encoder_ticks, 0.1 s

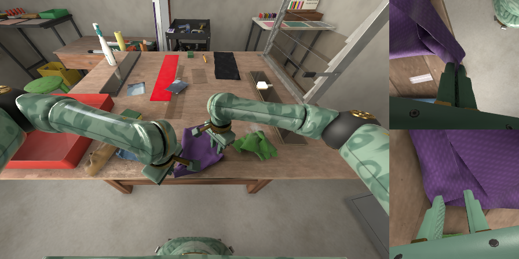R joints 85 25 -87 100 112 -111 -15, 471 -88 37, -5 -3 -100, 82 57 -6, 27. L joints 97 28 -99 133 106 -106 19, 358 82 78, 13 1 -99, -86 50 -11, 2. Torso joints 247. Base. Head 0 50. Camera 182 0 497, 64 0 -77, 0 -100 0
3015,2338,1057,3184,3327,788,1880,27,3153,2369,921,3562,3250,846,2269,2,247,0,0,2048,2049,2617

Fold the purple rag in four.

3006,2326,1056,3167,3315,793,1873,27,3153,2369,921,3562,3250,846,2269,0,247,0,0,2048,2050,2617
